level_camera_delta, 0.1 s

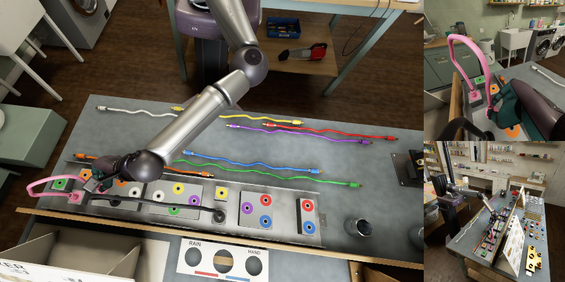R -327 574 118, -46 78 -43, -68 0 73, 2, tips 16 34 124, 16 58 125, 7 45 63, -10 43 56, -22 42 51. Base. Camera 1506, 1 91 42, 100 -1 0

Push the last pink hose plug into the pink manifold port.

R500507500500500499498t502523491i505477490m500500500r500500500l500500500 B500500500
